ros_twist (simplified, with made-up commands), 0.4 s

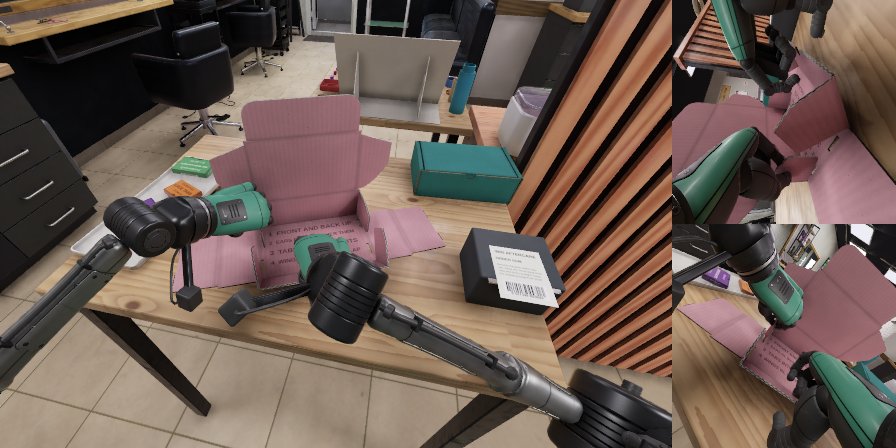R 443 -4 32, 19 4 -98, 97 13 20, 29, tips 16 17 107, 16 77 108, 6 43 74, -10 40 66, -21 39 59. L 577 90 49, 69 2 -72, -19 97 -15, 0, tips 12 -43 123, 16 -54 125, 6 -45 63, -10 -43 56, -22 -42 51. Base. Head -6 34. Camera 162 -9 433, 71 -9 -69, -10 -99 2

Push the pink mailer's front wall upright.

right_twist: {linear: {x: 0.056, y: 0.016, z: 0.011}, angular: {x: -0.03, y: -0.05, z: -0.04}}
right_gripper: {position: 0.029}
right_thumb: {thumb_x: 0.000, thumb_y: 0.000, thumb_z: 0.000}
right_index: {index_x: 0.000, index_y: 0.000, index_z: 0.000}
right_middle: {middle_x: 0.000, middle_y: 0.000, middle_z: 0.000}
right_ring: {ring_x: 0.000, ring_y: 0.000, ring_z: 0.000}
right_little: {little_x: 0.000, little_y: 0.000, little_z: 0.000}
left_twist: {linear: {x: -0.001, y: -0.001, z: -0.003}, angular: {x: 0.00, y: 0.00, z: 0.00}}
left_gripper: {position: 0.000}
left_thumb: {thumb_x: 0.000, thumb_y: 0.000, thumb_z: 0.000}
left_index: {index_x: 0.000, index_y: 0.000, index_z: 0.000}
left_middle: {middle_x: 0.000, middle_y: 0.000, middle_z: 0.000}
left_ring: {ring_x: 0.000, ring_y: 0.000, ring_z: 0.000}
left_little: {little_x: 0.000, little_y: 0.000, little_z: 0.000}
cmd_vel: {linear: {x: 0.000, y: 0.000}, angular: {z: 0.000}}
head: {pan: 0.00, tilt: 0.00}
